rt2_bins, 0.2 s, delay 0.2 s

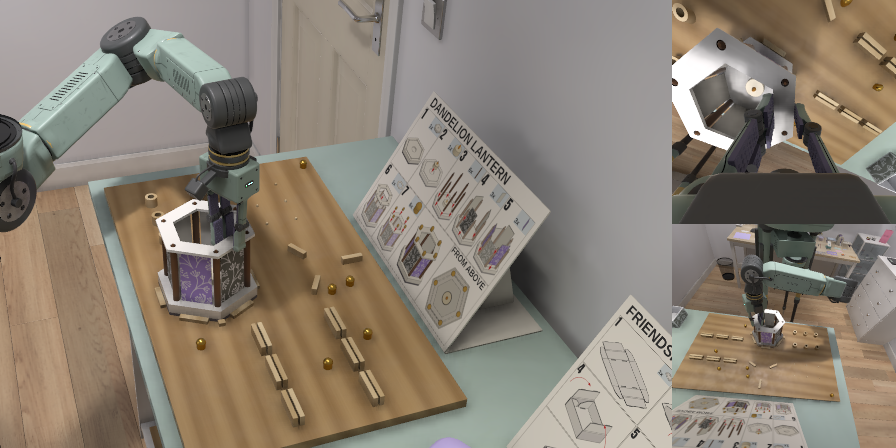R 521 -254 168, 0 0 -100, 22 -98 0, 25. Base. Camera -122 -1272 1054, 53 62 -58, 78 -62 5

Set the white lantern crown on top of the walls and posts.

0 128 128 128 128 128 128 255 128 128 128
